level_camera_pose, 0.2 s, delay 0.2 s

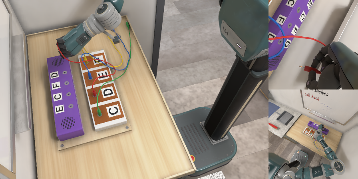R -277 644 651, -82 43 38, -32 19 -93, 1, tips 18 34 107, 19 55 109, 6 45 63, -10 43 56, -22 41 51. Base. Camera 824, 0 82 58, 100 1 0
R431661413418543538468519407001t500500500i500500500m500500500r500500500l500500500 B500500500

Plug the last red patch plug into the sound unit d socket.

R426676406414546524470495405000t500509496i501491495m500500501
